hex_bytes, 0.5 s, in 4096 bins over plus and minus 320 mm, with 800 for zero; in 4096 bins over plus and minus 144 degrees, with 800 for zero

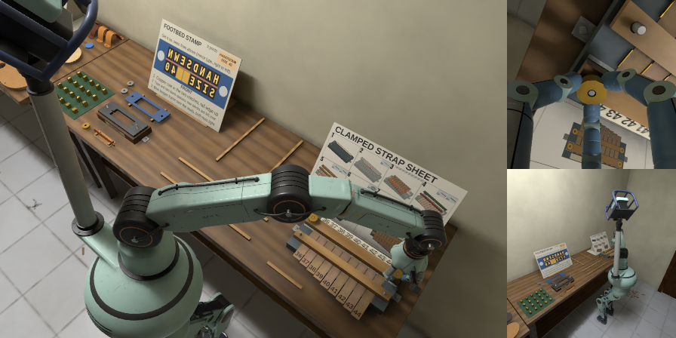R 415 1066 450, 1 100 -1, -81 1 59, 23, tips 0 -19 146, 17 10 146, -16 10 146. Base. Camera 1954, 0 79 61, 100 0 0

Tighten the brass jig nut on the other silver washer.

7FF7FA802800801B87DE58008377D47CE7E07C28347E37BC800800800
